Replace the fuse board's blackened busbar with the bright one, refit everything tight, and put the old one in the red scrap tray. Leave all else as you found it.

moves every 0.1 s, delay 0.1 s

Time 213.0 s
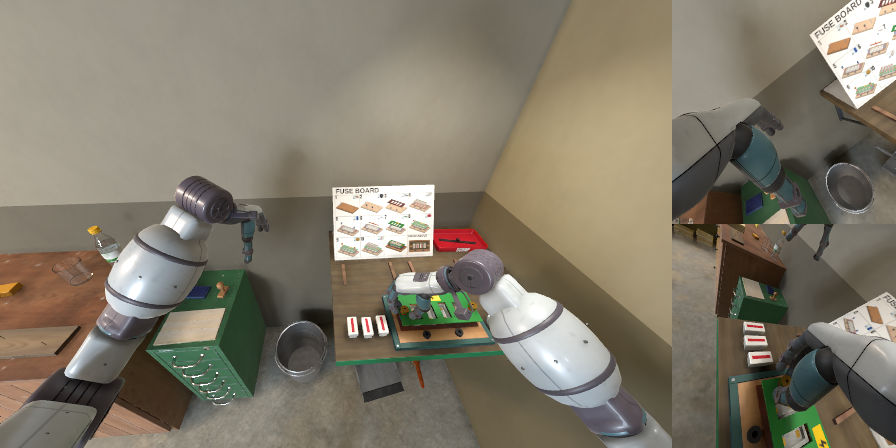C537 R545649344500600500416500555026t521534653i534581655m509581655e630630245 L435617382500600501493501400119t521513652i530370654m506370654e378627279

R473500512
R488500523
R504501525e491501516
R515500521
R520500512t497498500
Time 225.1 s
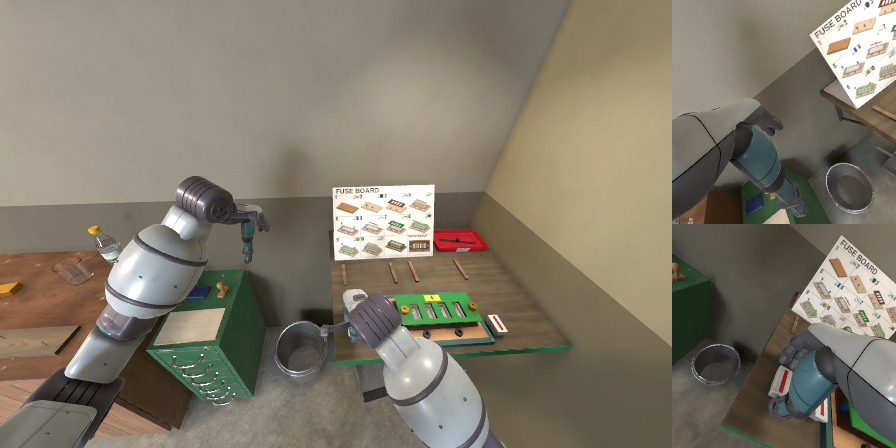C537 R510658340500600500494500600063t521516654i533600655m509600655e588656243 L435617383500600501493501400119t521513652i530370654m506370654e378627279

Rt500504500i500498500m500497500
Rt500507500i500495500m500494500
hold
Rt500505500i500495500m500494500
Rt500499500i500495500m500499500
Rt500501499i500499499m500498499
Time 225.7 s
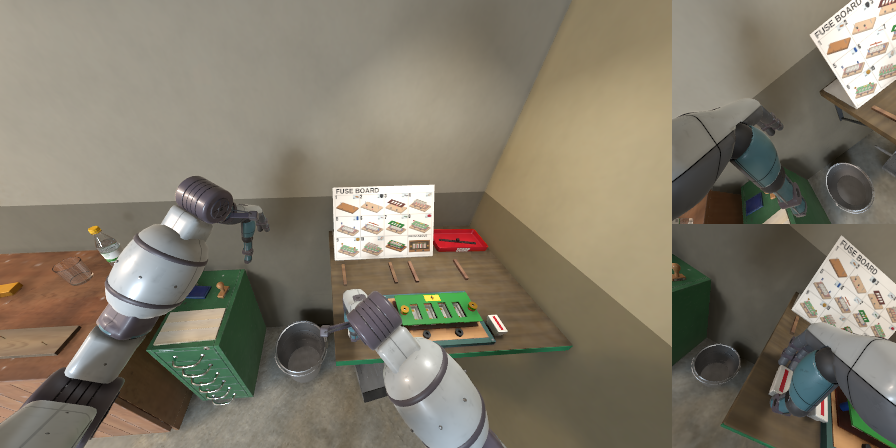C537 R510658340500600500494500600052t521521654i533594655m509594655e588656243 L435617383500600501493501400119t521513652i530370654m506370654e378627279

Rt501516497i500494499m500493498
Rt503531493i499488498m500486496
R501496500t503537490i499483497m499483495
R502483501
R507470502t503535490i498481496m499481494e502495517
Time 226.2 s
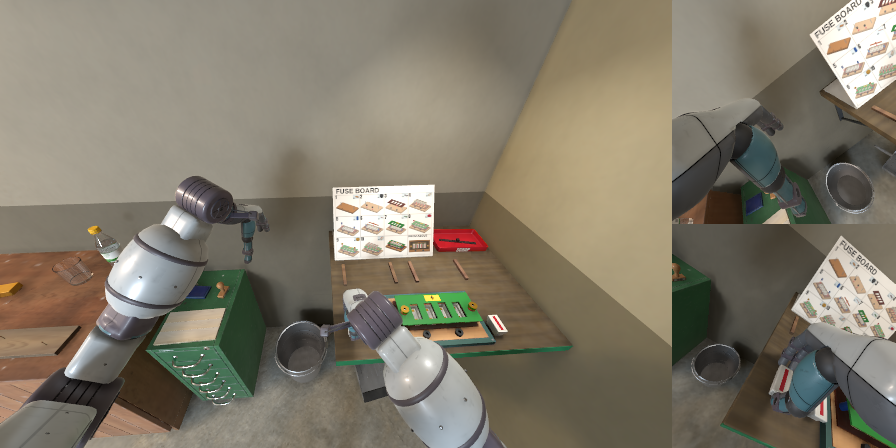C537 R510656340500600500494500600049t522525653i534594654m509594654e588656244 L435617383500600501493501400119t521513652i530370654m506370654e378627279

R518462504e509491520
R531461505
R542467506499500501500
R548476507
R551483508
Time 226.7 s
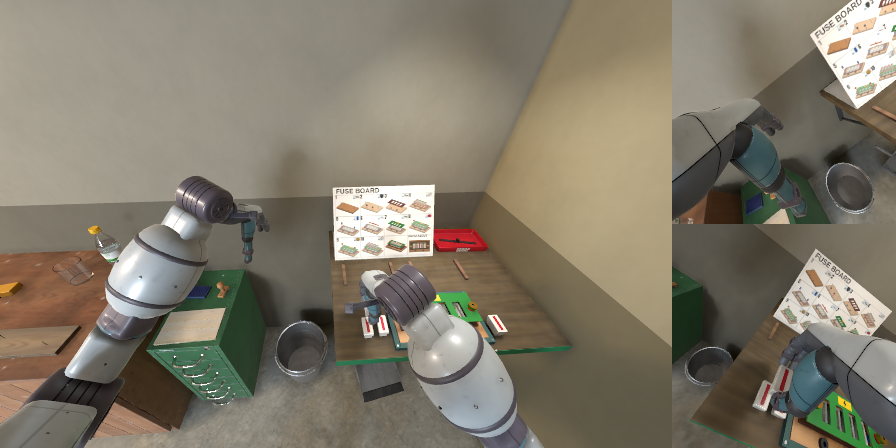C537 R527639342499600500494500600048t522525653i533594654m509594654e597651250 L435617383500600501493501400119t521513652i530370654m506370654e378628279

R553488509
R554494509499499500500
R553501508
R546509507
R536515506
